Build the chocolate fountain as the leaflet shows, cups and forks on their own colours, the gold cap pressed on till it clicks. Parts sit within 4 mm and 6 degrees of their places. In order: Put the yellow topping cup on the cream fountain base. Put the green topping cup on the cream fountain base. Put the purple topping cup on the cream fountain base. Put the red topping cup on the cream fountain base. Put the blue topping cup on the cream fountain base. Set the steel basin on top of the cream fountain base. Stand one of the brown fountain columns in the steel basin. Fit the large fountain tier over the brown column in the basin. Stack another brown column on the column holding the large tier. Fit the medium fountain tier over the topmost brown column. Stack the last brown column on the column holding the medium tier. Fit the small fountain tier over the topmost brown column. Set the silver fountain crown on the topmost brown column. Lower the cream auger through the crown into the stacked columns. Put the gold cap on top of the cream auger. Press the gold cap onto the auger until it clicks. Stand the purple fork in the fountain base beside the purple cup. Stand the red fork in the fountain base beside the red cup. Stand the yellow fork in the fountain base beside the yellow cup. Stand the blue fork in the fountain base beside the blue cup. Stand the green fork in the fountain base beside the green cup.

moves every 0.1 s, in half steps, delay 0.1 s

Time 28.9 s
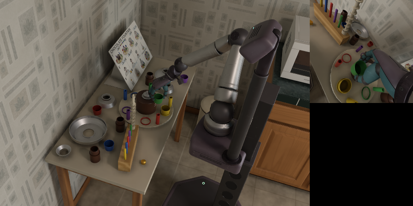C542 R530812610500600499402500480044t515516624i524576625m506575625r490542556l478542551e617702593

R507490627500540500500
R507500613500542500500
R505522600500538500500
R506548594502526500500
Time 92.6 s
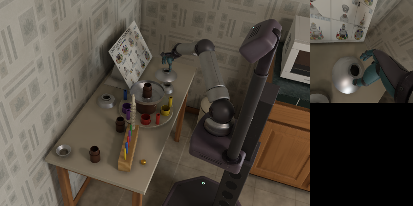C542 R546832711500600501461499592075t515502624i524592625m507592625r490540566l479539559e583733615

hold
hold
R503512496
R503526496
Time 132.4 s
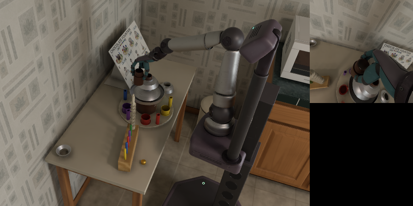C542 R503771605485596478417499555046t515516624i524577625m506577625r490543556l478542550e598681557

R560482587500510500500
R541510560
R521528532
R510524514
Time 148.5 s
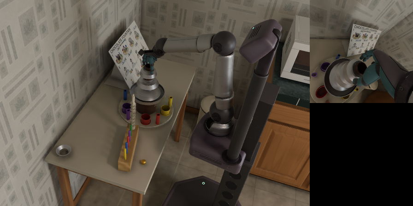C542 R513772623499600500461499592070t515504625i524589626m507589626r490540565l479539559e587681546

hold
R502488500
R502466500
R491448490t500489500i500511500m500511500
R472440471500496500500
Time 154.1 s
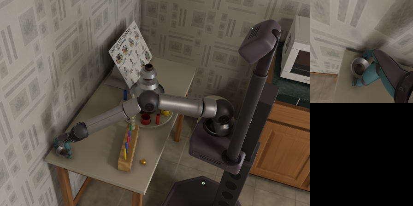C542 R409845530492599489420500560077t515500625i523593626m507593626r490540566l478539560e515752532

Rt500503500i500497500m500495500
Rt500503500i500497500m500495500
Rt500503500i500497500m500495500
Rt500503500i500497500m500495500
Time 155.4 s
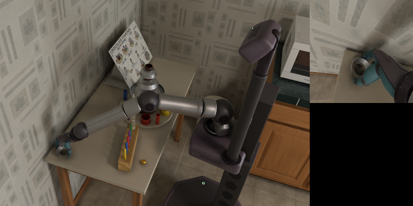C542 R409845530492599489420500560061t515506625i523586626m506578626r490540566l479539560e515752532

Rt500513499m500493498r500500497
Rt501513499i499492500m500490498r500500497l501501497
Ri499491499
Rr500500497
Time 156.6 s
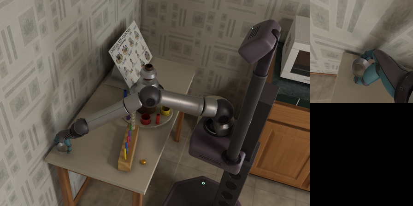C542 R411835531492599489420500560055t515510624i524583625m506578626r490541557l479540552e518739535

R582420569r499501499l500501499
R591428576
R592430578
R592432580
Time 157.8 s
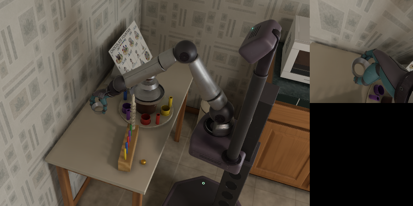C542 R455798571491599490420499560055t515510624i524583625m506578626r490542556l478542551e556693554

R594432581
R594432581
R594432581
R592434578
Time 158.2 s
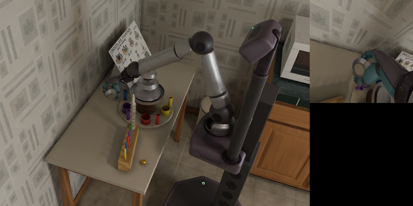C542 R469788583491599490420499560055t515510624i524583625m506578626r490542556l478542551e569688558

R592434578
R592434578502500498500
R592434580
R592432580
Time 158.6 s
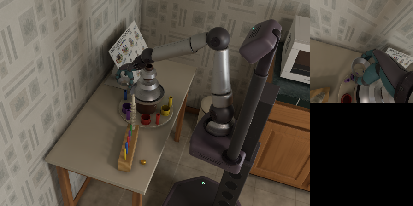C542 R485777596491599490420499560055t515510624i524583625m506578626r490542556l478542551e586684560

R592432580500500500500e569490485
R594432579
R592436578
R589442576
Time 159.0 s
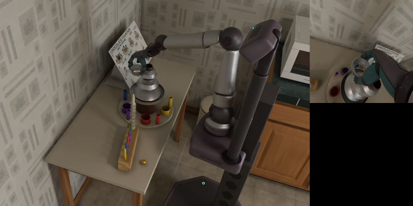C542 R502764612491599491420498560055t515510624i524583625m506578626r490542556l478542551e600681556

R575464563
R552498543
R529520523
R513522508
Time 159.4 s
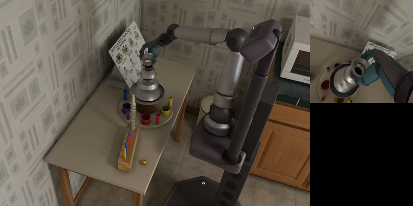C542 R513759621491599491420498560055t515510624i524583625m506578626r490542556l478542551e603681555

R506510503
hold
hold
hold
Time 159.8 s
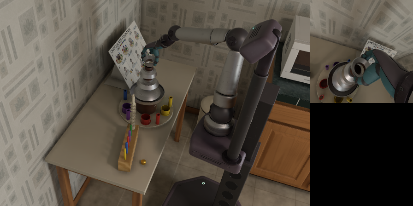C542 R514762623491599491420499560055t515510624i524583625m506578626r490542556l478542551e604682556

R498510498
R496522497502500502500
R498534500
R500536500
R502528500
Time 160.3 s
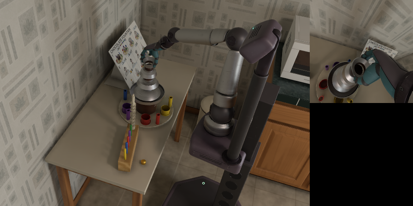C542 R514765623491599492420498560055t515510624i524583625m506578626r490542556l478542551e603682558

hold
hold
hold
Rt500510500i499495500m500493499r500501500
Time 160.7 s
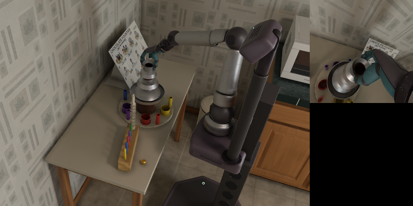C542 R514768623490599492420497560055t515510624i523583625m506578626r490542556l478542551e603682560

Rt500503500i500498500m500498500
Rt500499500i500501500m500501500r500499500
Rt500497500i500503500m500503500r500499500
Rt500496500i500505500m500505500
Rt500486500i500514500m500520499r500500503l501498502
Ri500513500m500517500r500499504l501498505
Rt500493500i500506500m500511499r500499507l500499504
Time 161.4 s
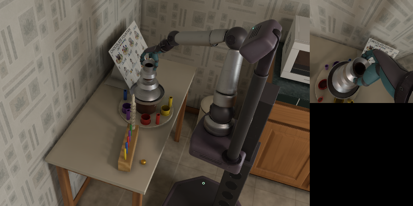C542 R514769623491599492420497560069t515504624i524590626m506585626r490541556l478541551e603682560

Rl500499503
Rt500502500r500500503l500501503
Rr500500502l500500503
Rr500500502
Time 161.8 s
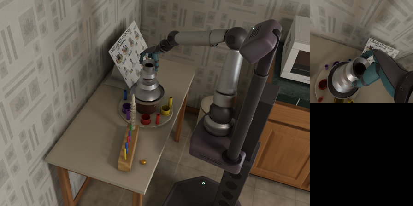C542 R514768623491599492420497560084t515497624i524596626m506596625r490540563l478540556e603682560

Rr500500502l500500502
Rr500500502
Rl501500501
R502494498e502494502
R502484498e502486502
R502472498e502472502
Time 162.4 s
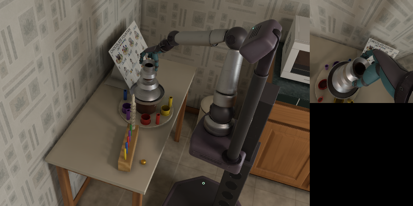C542 R514768623491599492420497560084t515497624i524596626m506596625r490540566l479540559e603682560

R502460498e502460502
R500448498e500450500
R502438500e501446496
R502434500e499446494
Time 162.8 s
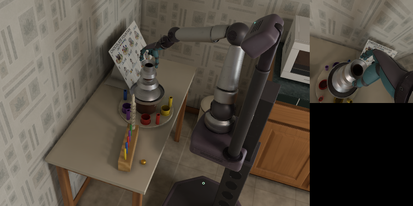C542 R514761623491599492420497560084t515497624i524596626m506596625r490540566l479540559e604674560

R502438500e501448496
R502446498e500450500
R500448498e500450502
R502448498e500448500
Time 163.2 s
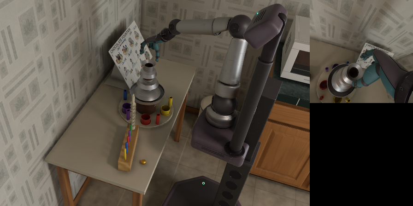C542 R514752623491599492420497560084t515497624i524596626m506596625r490540566l479540559e604667559

R502446500e500448500
R502448500e500448500
R502448500e500448500
R500450498e500448502
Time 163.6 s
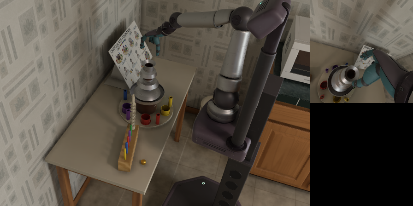C542 R514741623491599492420497560084t515497624i524596626m506596625r490540566l479540559e604656559

R502448498e500448500
R502448498e500448500
R502446498e500448500
R502448498e500448502
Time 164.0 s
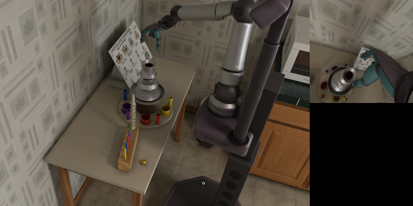C542 R514734623491599492420497560084t515497624i524596626m506596625r490540566l479540559e604649559

R502448498e500448502
R502446500e500448500
R502446500e500448500
R502446500e500448500
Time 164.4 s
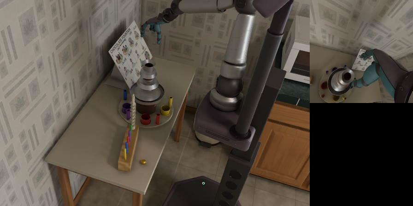C542 R514724623491599492420497560084t515497624i524596626m506596625r490540566l479540559e604638559

R502452498e500448502
R502460498e499450508
R502472498e499462508
hold
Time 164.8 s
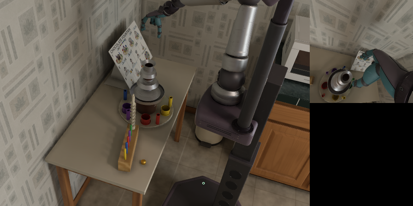C542 R514716623491599492420497560084t515497624i524596626m506596625r490540566l479540559e604631560

hold
hold
hold
Ri500501500m500499500
Rt500498500i498503500m499488499
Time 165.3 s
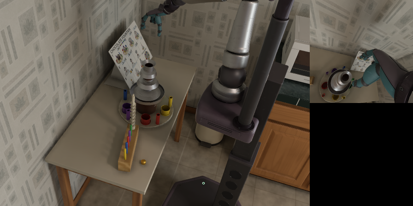C542 R514715623491599492420497560084t515497624i524596626m506596625r490540566l479540559e604629560

Rt500494500i495506499m498460483
Rt500492499i493507498m499453464
Rt500493499i494506498m501463453
hold
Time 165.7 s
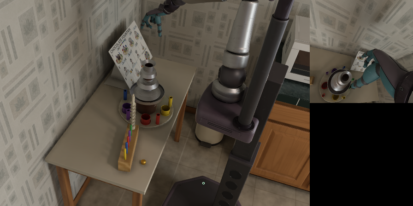C542 R514715623491599492420497560072t515491624i518603624m505552600r490540566l479540559e604628560

hold
Rm500499495
Rm500500498
hold
hold
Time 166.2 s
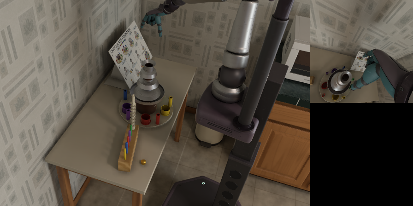C542 R514715623491599492420497560072t515488623i516606624m506544574r490540566l479540559e604628560

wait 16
R498498486500498500500t500504501i499496501
R493502470500496498500t500516501i499482502
R485524445502492498500
R478550423505488497500t500513500i500486500
R473572406505484497500t500512500i500489500
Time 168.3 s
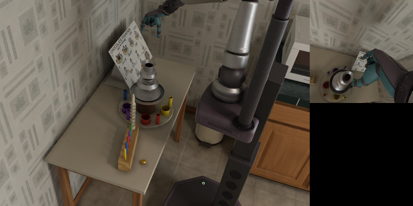C542 R512716619491599492419498559051t515501625i515591626m506544574r490540566l479540559e603628559

R471582398505484497500t500514500i500488500
R469586395505482497500t500514500i500487500
R469586395505482497500t500511500i500488500
R472580402505484497500t500509500i500495500
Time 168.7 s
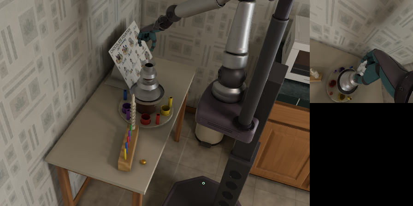C542 R507729602494600494414498551029t515516624i515577625m506544574r490540566l479540559e599628558

R475574409505486497500t500501500i500496500
R478568415505486497500t500502500
R479564419505486497500i500496499
R478562423502488498500t501507499i501492499m500500498r500500498l500500499
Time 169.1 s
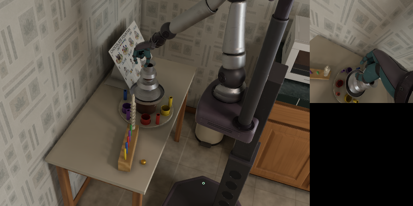C542 R503743586497600496410499543020t515522624i515571625m506544574r490540566l479540559e588629557

R476562423502488498500t500502500i500497500m500500501r500500499l500499500
R477568417505486497500t501507499i501493499m500500499r500500499l500500499
R479566419505486497500t499498500i499504500m500500501r500500501l500500501
R481556430505488497500
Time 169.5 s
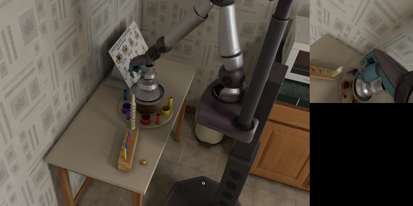C542 R498754573499600498407500536013t516526624i516566625m506543574r490540565l479539559e574631551

R486540449502492498500i499505501m500500501
hold
R500508488
R502500498
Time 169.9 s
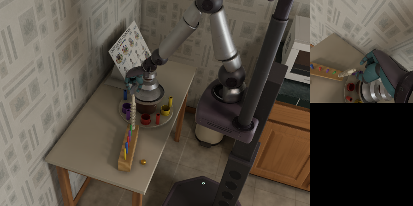C542 R495762563501600500405501530017t515524624i515569625m506543574r490540566l478539559e564634543

hold
hold
R502514500
R504528501
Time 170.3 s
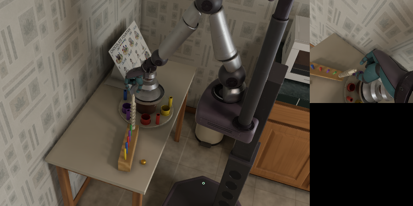C542 R495763563500600500405501530017t515524624i515569626m506543574r490540566l478539559e563634543

R504544503502498502500
R504548503
R504546503
R504540501
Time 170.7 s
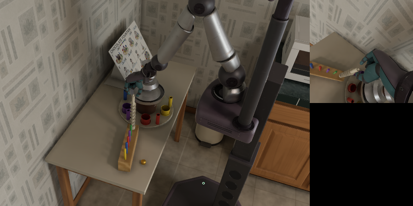C542 R495770563500600500404500529017t515524624i515569626m506543574r490540566l478539559e557637544

R504528501
R504516501
hold
hold
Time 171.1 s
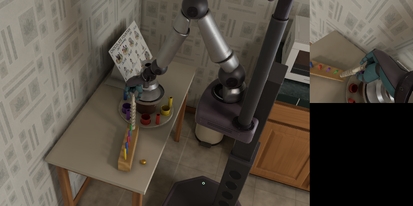C542 R495775563500600500404499529017t515524624i515569626m506543574r490540566l478539559e551641544

hold
Rt500504500i500494500
hold
Ri500494500
Rt500504501i500494500
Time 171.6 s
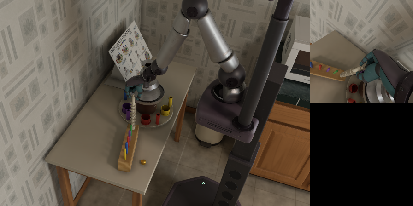C542 R496775563500600500404499529011t515527624i515565626m506543574r490540566l478539559e551641544

Ri501494500
Rt500504500i501494500
Rt500506500i501494500
Rt500506500i500494500
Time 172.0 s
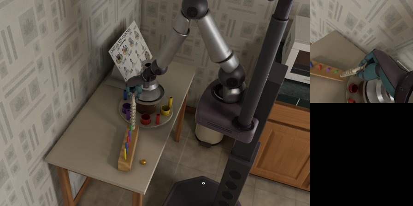C542 R495775563500600500404499529004t515531625i516558626m506543574r490540566l478539559e551641544

Rt500503499i500496499
Rt501506498i501492497m500500499r500500499l501500499
Rt501511496i502488495m500500497r500500497l501500497
Rt501513496
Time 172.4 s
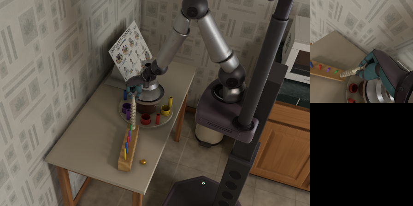C542 R496775563500600500404499529003t515532625i516556626m506543574r490540566l479539559e551641544

Rt501514496i502488496m500500497r500500497
Rm500500497r500500497l500500498
Rm500500497l500500498
Rt502513496i502487495m500500497r500500497l500501498
Rm500500497r500500497l501501498
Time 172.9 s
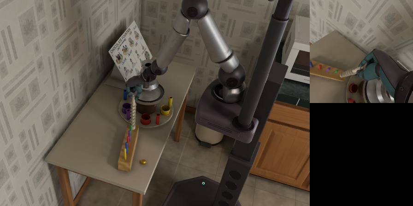C542 R496775563500600500404499529002t514533625i516556626m506544569r490540561l479540555e551641544

hold
R502486500m500500497r500501497l500501498
R504466501
R504440501m500500497l500500498
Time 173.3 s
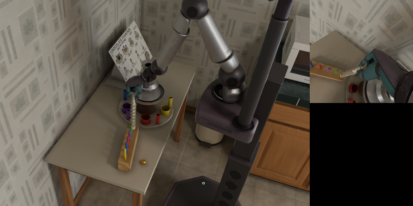C542 R495775563500600500404499529002t515533625i516556626m506544566r490540558l479541553e552641544

R504414503m500501498r499501499l500501498
R502392502
R502376500
R504368501r500502499
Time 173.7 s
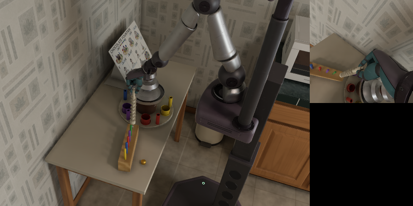C542 R495762563499600500404499529003t515533625i516556626m506545563r490542557l478542551e564634543

R505366505
R508366515
R509368528
R517376545500504500500
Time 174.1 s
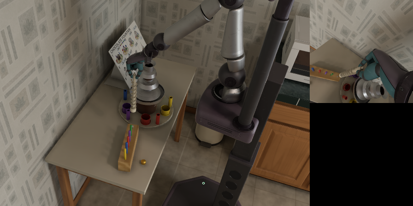C542 R496739564499600501404499529003t515533625i516556626m506545563r490543556l478542550e585627542

R522386564498510500500
R528402584498516500500
R532418601500520500500
R536434612500520498500
